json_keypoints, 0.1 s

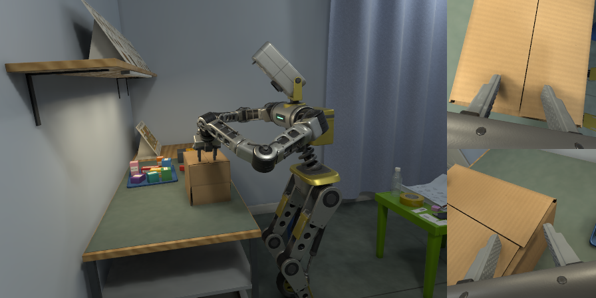R 489 -181 209, 57 53 -63, 68 -73 0, 59. L 478 41 210, 1 -50 -87, -100 -2 -1, 57. Base. Camera 618 1328 556, -16 -96 -23, -98 18 -6
{"right": {"points": [420.7, -244.6, 285.0, 461.7, -152.4, 208.8, 515.6, -210.3, 209.0]}, "left": {"points": [476.1, 101.1, 313.6, 439.6, 40.5, 209.4, 516.1, 41.7, 210.0]}, "base": [0.0, 0.0, 0.000]}

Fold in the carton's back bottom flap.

{"right": {"points": [421.3, -259.1, 299.3, 461.6, -167.7, 222.0, 515.5, -225.5, 222.1]}, "left": {"points": [476.2, 101.3, 309.8, 438.7, 40.7, 206.1, 514.6, 41.6, 205.9]}, "base": [-0.1, 0.1, 0.000]}
